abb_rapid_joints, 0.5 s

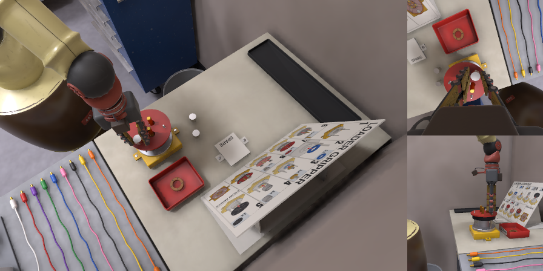R joints 4 3 34 101 0 42 42, 526 -36 150, 1 0 -100, -72 -70 0, 29. Torso joints 255. Base. Camera 851 -189 784, -23 35 -91, 89 45 -5
MoveAbsJ [4.2,2.9,33.8,100.5,0.0,42.1,41.7], vmax, fine, tool0;
g_MoveTo 29.3;
Set_torso [255.3];
Set_base [0.0,0.0,0.0];

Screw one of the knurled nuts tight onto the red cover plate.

MoveAbsJ [4.1,2.9,33.8,100.5,-0.5,42.1,-23.7], vmax, fine, tool0;
Set_base [0.0,0.1,0.0];
